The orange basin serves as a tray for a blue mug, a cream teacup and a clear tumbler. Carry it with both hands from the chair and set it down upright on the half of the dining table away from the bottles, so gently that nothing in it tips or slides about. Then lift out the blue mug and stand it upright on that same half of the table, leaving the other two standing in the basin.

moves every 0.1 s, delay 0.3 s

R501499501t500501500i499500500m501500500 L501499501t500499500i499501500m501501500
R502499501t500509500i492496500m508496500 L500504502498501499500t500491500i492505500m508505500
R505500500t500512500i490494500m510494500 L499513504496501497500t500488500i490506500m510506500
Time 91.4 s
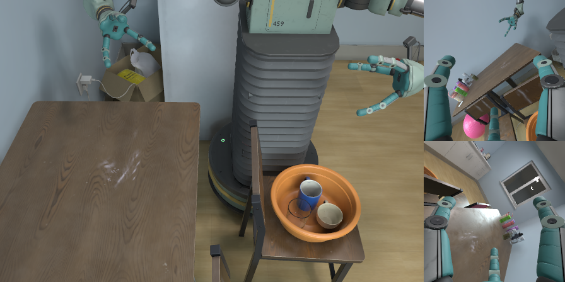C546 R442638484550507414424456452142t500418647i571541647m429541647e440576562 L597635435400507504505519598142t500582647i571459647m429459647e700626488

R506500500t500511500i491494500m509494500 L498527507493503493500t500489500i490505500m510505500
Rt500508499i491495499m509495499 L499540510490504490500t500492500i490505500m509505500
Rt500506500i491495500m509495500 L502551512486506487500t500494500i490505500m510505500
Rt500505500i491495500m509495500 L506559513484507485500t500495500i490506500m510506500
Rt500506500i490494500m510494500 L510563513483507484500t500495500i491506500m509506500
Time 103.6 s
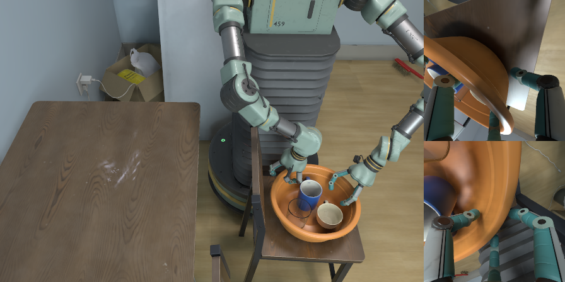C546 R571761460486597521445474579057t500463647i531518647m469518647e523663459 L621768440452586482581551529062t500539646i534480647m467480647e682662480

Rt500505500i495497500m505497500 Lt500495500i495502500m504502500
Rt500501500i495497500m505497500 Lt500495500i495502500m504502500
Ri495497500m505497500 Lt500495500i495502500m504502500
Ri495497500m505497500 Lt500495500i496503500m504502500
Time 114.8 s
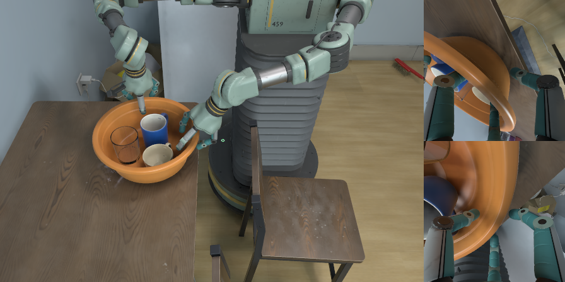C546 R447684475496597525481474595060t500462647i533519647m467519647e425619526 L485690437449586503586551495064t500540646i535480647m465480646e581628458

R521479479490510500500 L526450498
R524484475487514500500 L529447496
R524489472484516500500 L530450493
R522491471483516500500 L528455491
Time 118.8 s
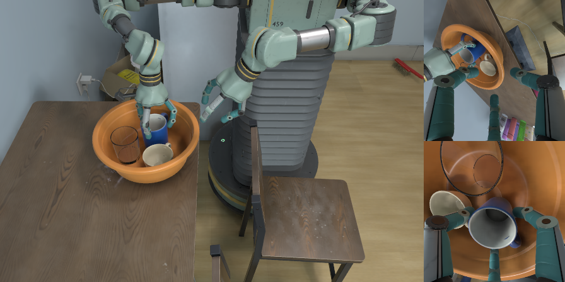C546 R458688450497598483522518596076t500452646i539522647m460523647e426620521 L502658432449586503586551495064t500540646i535480647m465480646e600605452

hold
Ri481488495
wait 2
R501490501
R501480501
R501466501
R501455501
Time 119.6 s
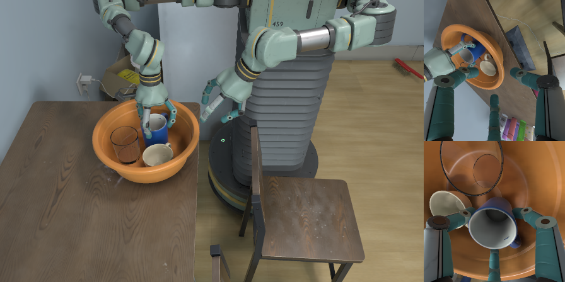C546 R459688450497598483522517596072t500455646i537522647m461523646e426620521 L502658432449586503586551495064t500540646i535480647m465480646e600605452

R501442501e501485500
R500434502e502481498
R493430503e502480500
R482434507
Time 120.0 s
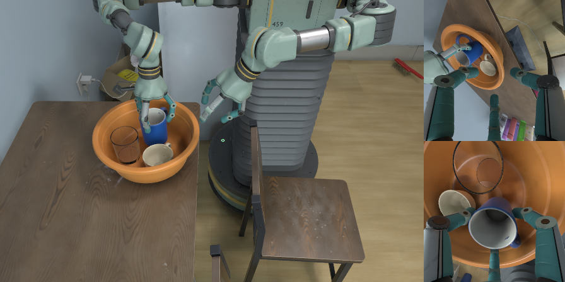C546 R458681450497598483522518596072t500455646i537522647m461523646e426619522 L502658432449586503586551495064t500540646i535480647m465480646e600605452

R464449512500501500500i482487495m520487495
R448467517500502500500
R437484520
R432493521500502501500
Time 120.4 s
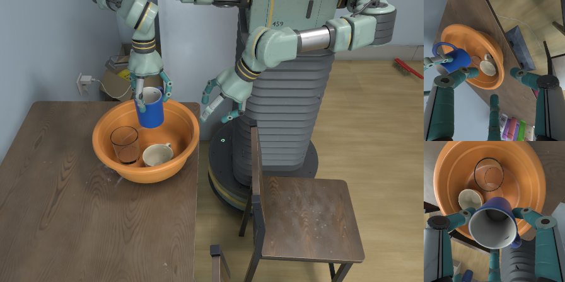C546 R456660451497598482522518596072t500455646i537522647m461523646e426613523 L502658431449586503586552495064t500540646i535480647m465480646e600605452

R431497521500502501500
R431499521500502501500 L502499501
R432501521501503501500
R433506521
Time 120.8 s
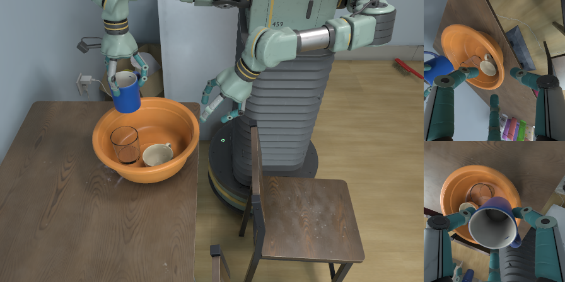C546 R438652456497598482524518595072t500455646i538521647m462523646e424617532 L502658432449586503586551494064t500540646i535480647m465480646e600605453

R437518519500502501500
R444532517500502501500
R458547513
R472557510m519486495e501515510
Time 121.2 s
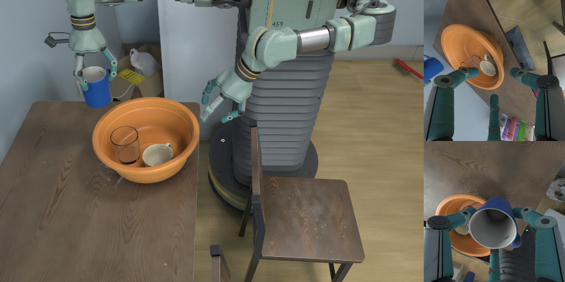C546 R416653463497598483527517595072t500455646i538521647m462523646e424622538 L502658432449586503586551495064t500540646i535480647m465480646e600605452

R484560507500501501500e501514508
R491557505e501514506
R496546503
R499536502
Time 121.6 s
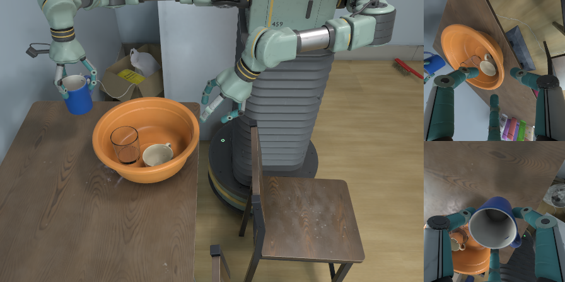C546 R400667467496599483528517594072t500455646i538521647m462523646e424626543 L502658432449586503586551495064t500540646i535480647m465480646e600605452

R500526501
R501518501
R501510501
hold
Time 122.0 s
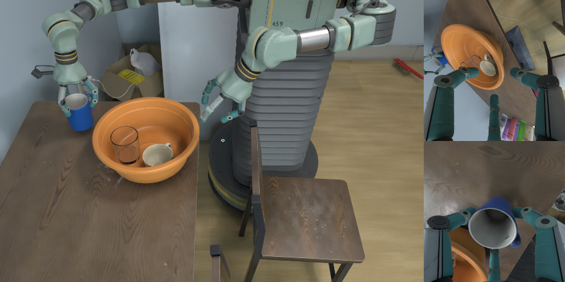C546 R397684468495598483529517594072t500455646i538521647m462523647e424630545 L502658432449586503586551495064t500540646i535480647m465480646e600605452

R502499502
hold
hold
hold
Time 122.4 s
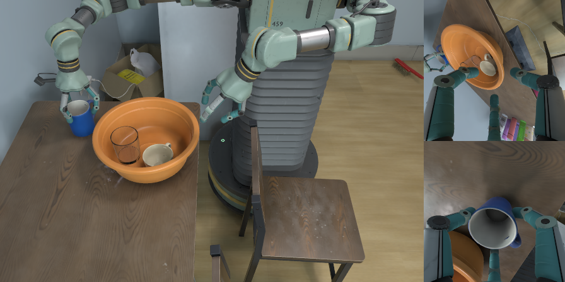C546 R397689468495598483529518594072t500455646i538521647m462522646e424630545 L502658432449586503586551495064t500540646i535480647m465480646e600605452

R501500502t500508499i490494498m509493498
Rt500501500i499500500m500500501
Rt500499500i501501500m499501500
Rt500498500i502502500m498502500
Rt500497500i503502500m497502500
Rt500493500i508505500m493504500
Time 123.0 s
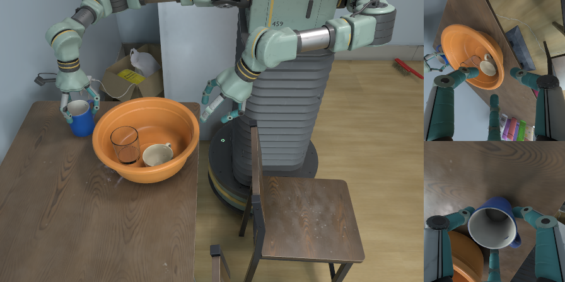C546 R397690468495598483529518594075t500453647i539521647m461523647e424630545 L502658432449586503586551495064t500540646i535480647m465480646e600605452

Rt500488500i511507500m490505500
Rt500492500
hold
Ri502501500
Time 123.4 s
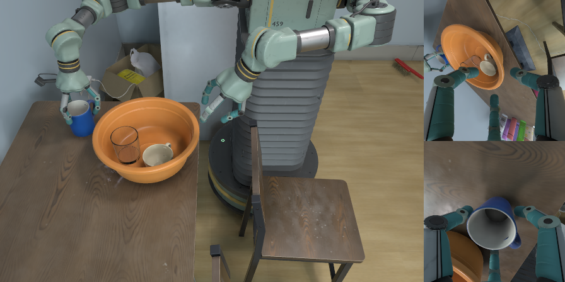C546 R397690468495598483529517594086t500447647i544525647m456526647e424631545 L502658432449586503586551495064t500540646i535480647m465480646e600605452

R501493501
R501484501
R502472502
R504460503
R509453508
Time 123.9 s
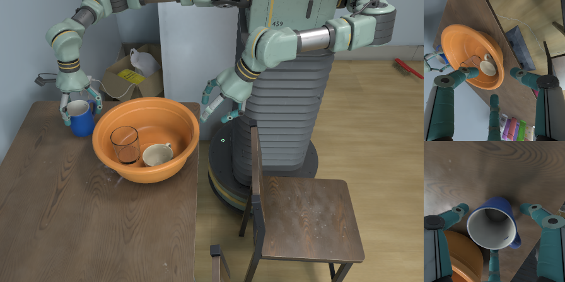C546 R397690468495598483529518594100t500441647i551529647m450529647e424631545 L502658432449586503586551495064t500540646i535480647m465480646e600605452

R515451514
R519455518
R519463518
R515473514
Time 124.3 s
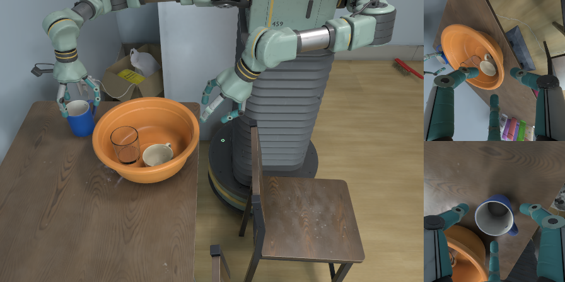C546 R398680469495598483529518594100t500441647i551529647m450529647e424630546 L502658432449586503586551495064t500540646i535480647m465480646e600605452

hold
hold
R502497502
hold
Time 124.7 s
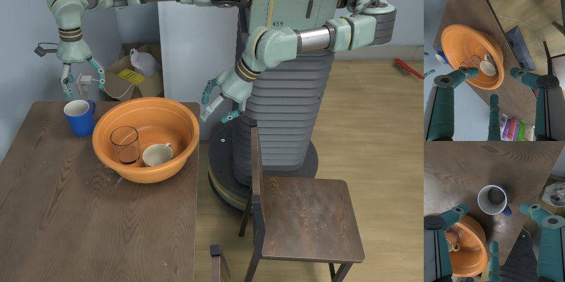C546 R403667474495598483529518594100t500441647i551529647m450529647e424630549 L502658432449586503586551495064t500540646i535480647m465480646e600605452

hold
hold
hold
hold
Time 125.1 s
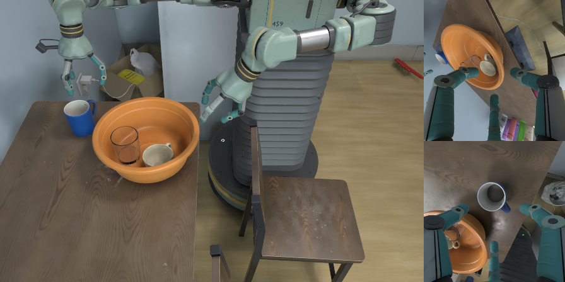C546 R404666475495598483529518594100t500441647i551529647m450529647e424630550 L502658432449586503586551495064t500540646i535480647m465480646e600605452

hold
hold
hold
hold
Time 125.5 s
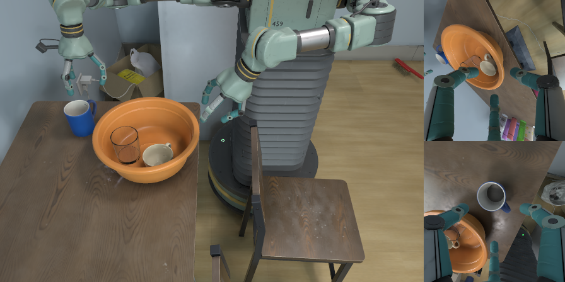C546 R404666475495598483529518594100t500441647i551529647m450529647e424630550 L502658432449586503586551495064t500540646i535480647m465480646e600605452

hold
hold
hold
hold
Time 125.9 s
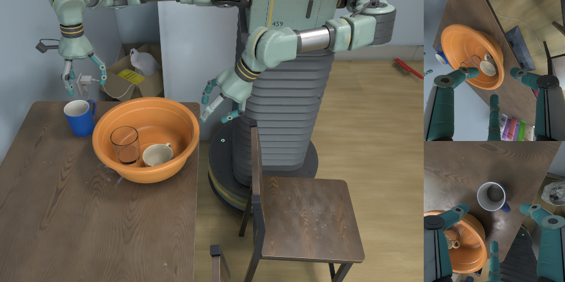C546 R404666475495598483529518594100t500441647i551529647m450529647e424630550 L502658432449586503586551495064t500540646i535480647m465480646e600605452

done
